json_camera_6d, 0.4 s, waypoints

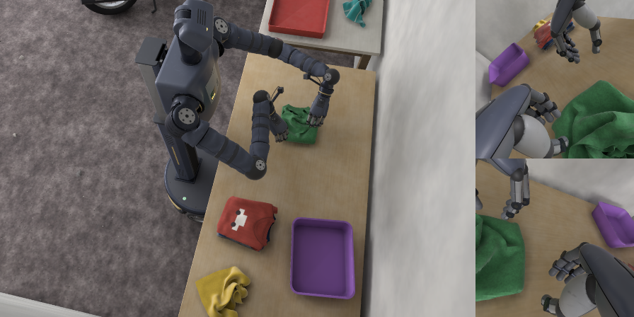R 188 -120 1729, 2 37 93, 70 65 -28, 30, tips 15 24 124, 21 69 125, 4 70 125, -13 70 121, -28 72 109. L 341 -182 1754, -7 48 88, 37 -80 47, 30, tips 15 -24 125, 21 -69 125, 4 -69 125, -12 -70 121, -28 -72 109. Base. Camera 2382, -2 -45 -89
{"right": {"position": [0.188, -0.120, 1.729], "rotation": [0.710, -0.660, 0.247, 0.704, 0.654, -0.275], "gripper": 0.030, "thumb": [0.015, 0.024, 0.124], "index": [0.021, 0.069, 0.125], "middle": [0.004, 0.070, 0.125], "ring": [-0.013, 0.070, 0.121], "little": [-0.028, 0.072, 0.109]}, "left": {"position": [0.341, -0.182, 1.754], "rotation": [-0.928, -0.353, 0.123, 0.368, -0.805, 0.466], "gripper": 0.030, "thumb": [0.015, -0.024, 0.125], "index": [0.021, -0.069, 0.125], "middle": [0.004, -0.069, 0.125], "ring": [-0.012, -0.070, 0.121], "little": [-0.028, -0.072, 0.109]}, "base": [0.000, 0.000, 0.000]}

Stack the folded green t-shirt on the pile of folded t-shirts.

{"right": {"position": [0.213, -0.129, 1.756], "rotation": [0.879, -0.465, 0.103, 0.474, 0.830, -0.294], "gripper": 0.030, "thumb": [0.015, 0.024, 0.124], "index": [0.021, 0.069, 0.125], "middle": [0.004, 0.070, 0.125], "ring": [-0.013, 0.070, 0.121], "little": [-0.028, 0.072, 0.109]}, "left": {"position": [0.348, -0.117, 1.743], "rotation": [-0.900, -0.420, 0.112, 0.434, -0.852, 0.291], "gripper": 0.030, "thumb": [0.015, -0.024, 0.125], "index": [0.021, -0.069, 0.126], "middle": [0.004, -0.069, 0.126], "ring": [-0.012, -0.070, 0.121], "little": [-0.028, -0.072, 0.109]}, "base": [0.000, 0.000, 0.000]}
